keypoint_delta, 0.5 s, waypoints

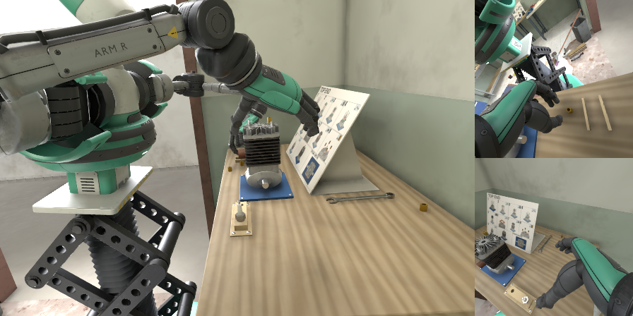R 50 97 474, -7 82 57, 99 0 14, 96, tips 15 -17 120, 21 111 121, 4 111 122, -13 112 119, -28 109 99. L -7 283 980, 0 100 -1, 93 0 36, 24, tips 15 -27 124, 24 -66 125, 6 -66 125, -10 -40 66, -22 -39 60. Base. Camera 347, -3 30 95, 100 9 0

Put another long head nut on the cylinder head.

R500500500t500500500i500501499m500499501l500500501 L496513508504499502495499500t500500500i500500500m500500500r500500500l500500499 B500500500
